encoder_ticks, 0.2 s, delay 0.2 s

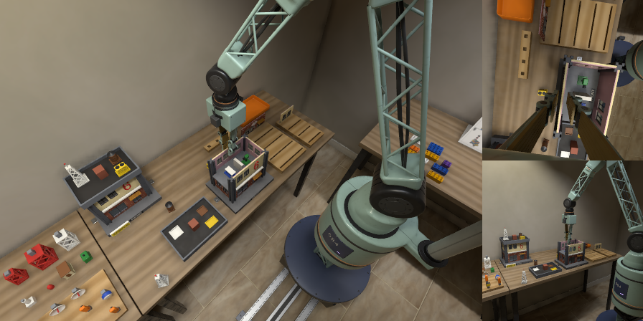R joints 59 23 123 0 34 -70, 333 -511 175, 0 0 -100, -19 98 0, 24. Torso joints 30. Base. Camera 640 36 930, -33 -49 -80, -83 55 1
2723,2306,3448,2047,2438,1247,24,30,0,0,2048

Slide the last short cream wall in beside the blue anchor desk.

2723,2294,3440,2047,2458,1246,30,30,0,0,2048
